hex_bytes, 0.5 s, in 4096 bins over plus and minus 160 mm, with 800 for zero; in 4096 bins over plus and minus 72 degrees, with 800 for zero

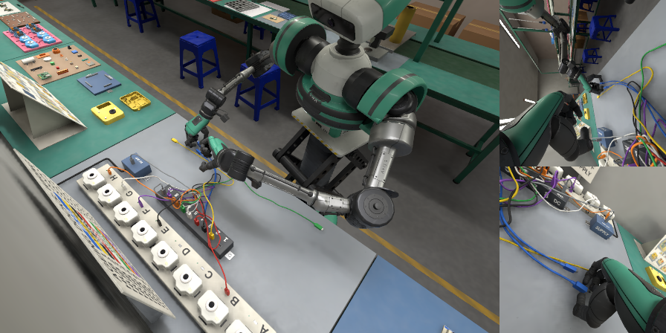R -174 801 830, 1 100 0, -83 1 -55, 8, tips 18 30 106, 18 63 107, 6 43 74, -10 40 66, -22 39 59. L -116 632 587, -75 64 16, -13 8 -99, 11, tips 17 -29 106, 17 -66 107, 6 -43 74, -10 -40 66, -21 -39 60. Base. Camera 796, 4 74 67, 100 -6 0

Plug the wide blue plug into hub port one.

80380580B800800800FD67FE8427FC8007C1804800800800800800800800800800800800800800800800E26800800800800800800800800800800800800800800800800800800
